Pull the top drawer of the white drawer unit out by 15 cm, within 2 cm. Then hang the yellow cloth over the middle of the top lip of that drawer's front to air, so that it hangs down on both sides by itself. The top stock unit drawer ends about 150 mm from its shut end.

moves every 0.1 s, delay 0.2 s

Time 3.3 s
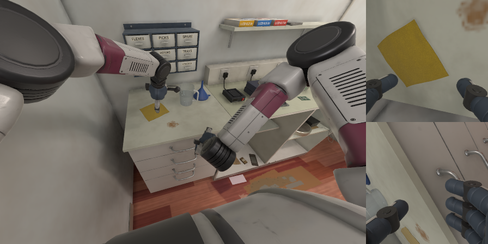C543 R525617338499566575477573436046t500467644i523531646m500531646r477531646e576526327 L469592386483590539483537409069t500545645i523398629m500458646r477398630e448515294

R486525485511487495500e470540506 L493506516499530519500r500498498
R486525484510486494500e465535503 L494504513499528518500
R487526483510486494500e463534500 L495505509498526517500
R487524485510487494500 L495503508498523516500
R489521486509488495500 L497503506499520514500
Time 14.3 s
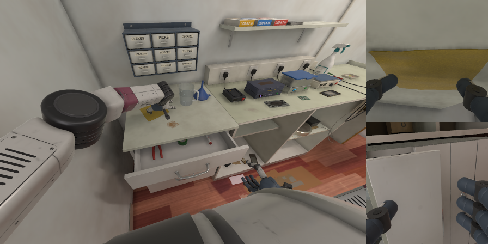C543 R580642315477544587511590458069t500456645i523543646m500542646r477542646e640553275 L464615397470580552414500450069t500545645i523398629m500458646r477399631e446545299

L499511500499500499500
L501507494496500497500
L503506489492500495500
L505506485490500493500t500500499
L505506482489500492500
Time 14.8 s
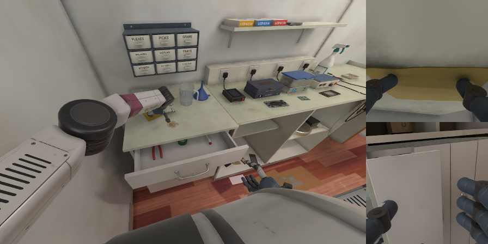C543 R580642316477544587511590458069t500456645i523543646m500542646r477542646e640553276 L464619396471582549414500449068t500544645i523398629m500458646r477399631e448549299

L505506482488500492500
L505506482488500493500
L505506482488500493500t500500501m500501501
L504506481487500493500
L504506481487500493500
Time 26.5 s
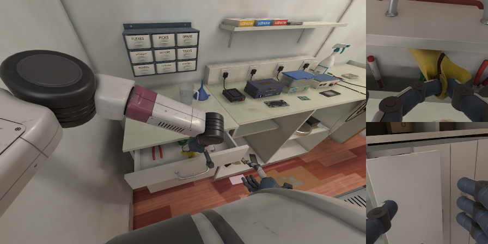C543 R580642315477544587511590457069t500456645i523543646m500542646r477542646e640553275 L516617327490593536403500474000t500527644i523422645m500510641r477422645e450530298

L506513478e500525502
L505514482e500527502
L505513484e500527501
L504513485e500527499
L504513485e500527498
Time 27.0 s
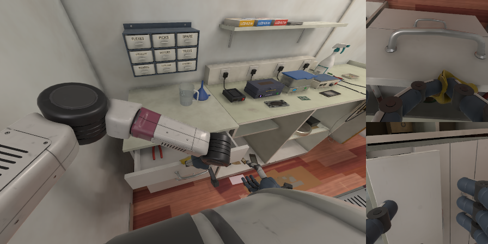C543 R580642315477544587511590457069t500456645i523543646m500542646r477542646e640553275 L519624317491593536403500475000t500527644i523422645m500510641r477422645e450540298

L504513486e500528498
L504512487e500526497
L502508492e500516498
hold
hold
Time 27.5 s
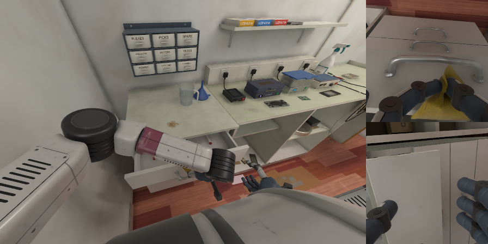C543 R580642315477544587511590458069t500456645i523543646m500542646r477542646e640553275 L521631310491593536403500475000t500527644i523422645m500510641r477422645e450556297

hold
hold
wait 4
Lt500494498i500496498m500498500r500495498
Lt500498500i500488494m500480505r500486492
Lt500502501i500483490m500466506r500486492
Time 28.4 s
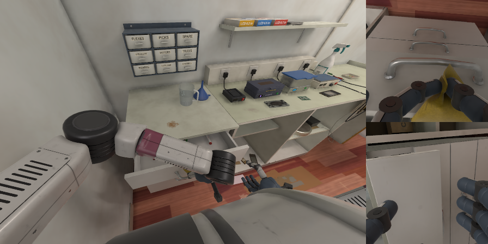C543 R580642315477544587511590458069t500456645i523543646m500542646r477542646e640553275 L521631309491593536403500475000t500527644i523422645m500510641r477422645e450556297

Lt500504501i500485491m500468504r500481487
Li500488492m500479501r500487491
Li500492494m500490500r500491493
Li500495495
L500499500
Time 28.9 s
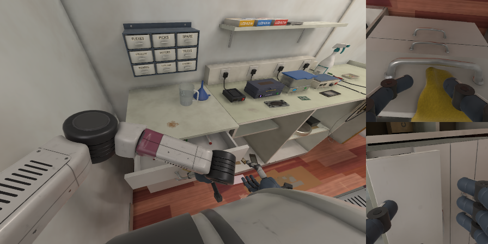C543 R580642315477544587511590458069t500456645i523543646m500542646r477542646e640553275 L521631309491593536403500475037t500529645i523400631m500474647r477399631e450556297

L500492500i500496496
L500482499i500498498
L500475499e497488501
L499472500t500503500m500497500e496487501
L496471505t500511500i500498498m500489500e493484502
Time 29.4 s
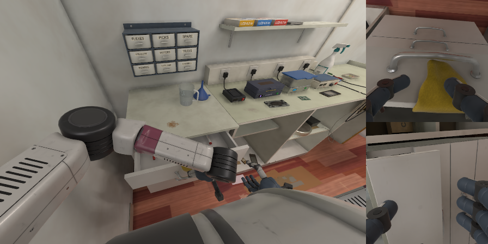C543 R580642315477544587511590458069t500456645i523543646m500542646r477542646e640553275 L521624309491593536403500475039t500529645i523402633m500473647r477398630e449553298

L491471511t500519500i500495496m500481500e488483502
L484471520t500517500m500483500e481483502
L477471528t500512500i500494494e475482500
L474471533i500497497e473482499
L474472534i500497497e474483498
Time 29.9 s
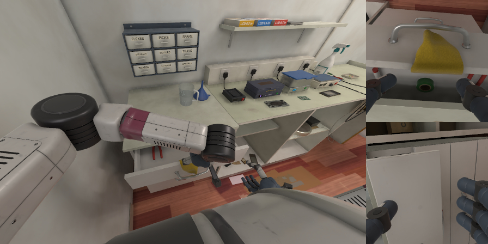C543 R580642315477544587511590458069t500456645i523543646m500542646r477542646e640553275 L516610315491593536403500475073t500545645i523400631m500455647r477398630e444546299

L474473533e476485497
L474472533e478484496
L478476528e483487496
L484482521e489491497
L491490512
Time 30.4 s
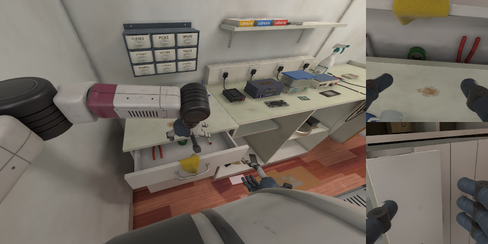C543 R580642316477544587511590458069t500456645i523543646m500542646r477542646e640553276 L501594335491593536403500475079t500549645i523399631m500452647r477398630e428536297

hold
hold
hold
L500500500
hold
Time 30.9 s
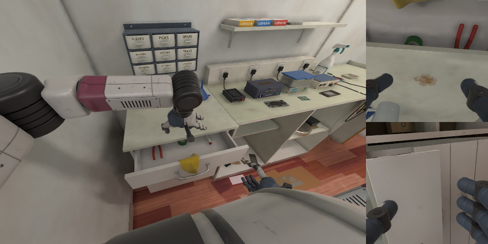C543 R580642316477544587511590458069t500456645i523543646m500542646r477542646e639553276 L498592338491593536403500475079t500549645i523399631m500452647r477398630e427534297

hold
hold
hold
hold
hold
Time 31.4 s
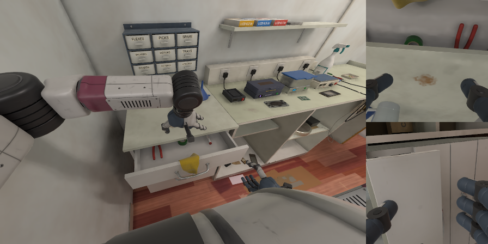C543 R580642316477544587511590458069t500456645i523543646m500542646r477542646e640553276 L498592338490593536403500475079t500549645i523399631m500452647r477398630e427534297

done
